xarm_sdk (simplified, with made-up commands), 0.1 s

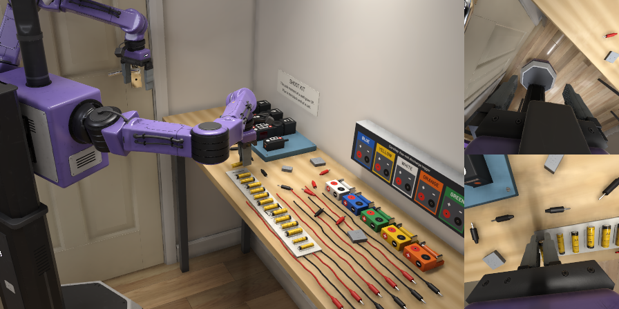R 478 -413 44, 9 -5 -100, -51 -86 0, 13. L 440 19 226, 0 0 -100, 0 -100 0, 94. Base. Camera -684 -1182 823, 72 51 -48, 58 -81 1
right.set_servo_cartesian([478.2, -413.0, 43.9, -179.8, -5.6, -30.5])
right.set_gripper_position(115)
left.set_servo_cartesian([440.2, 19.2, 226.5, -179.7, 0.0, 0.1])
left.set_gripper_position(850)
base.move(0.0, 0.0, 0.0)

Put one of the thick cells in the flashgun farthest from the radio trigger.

right.set_servo_cartesian([517.0, -375.5, 84.8, -179.4, -22.8, -30.1])
right.set_gripper_position(0)
left.set_servo_cartesian([440.2, 19.7, 226.5, -179.8, 0.0, 0.1])
